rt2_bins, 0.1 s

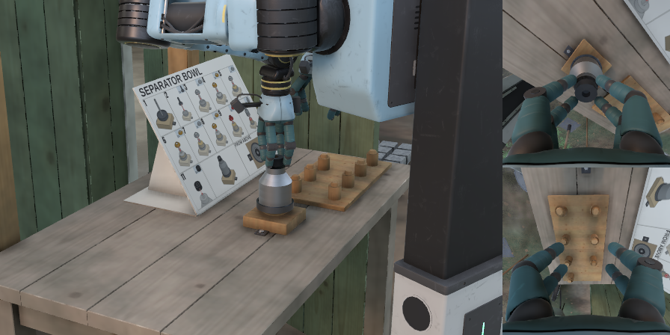R 431 -177 179, 0 0 -100, 91 41 0, 60, tips 19 -38 131, 19 38 131, -19 38 131, -19 -38 131. L 341 22 134, 0 0 -100, 90 -43 0, 26, tips 19 21 131, 19 -21 131, -19 -20 131, -19 21 131. Base. Camera -805 993 640, 74 -59 -33, -62 -78 0

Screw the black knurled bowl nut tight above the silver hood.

0 128 128 128 128 128 128 116 128 128 128 128 128 128 128 128 128 128 128 128 128 128 128 128 128 171 197 128 128 128 128 128 128 128 128 128 128 128 128 128 128 128
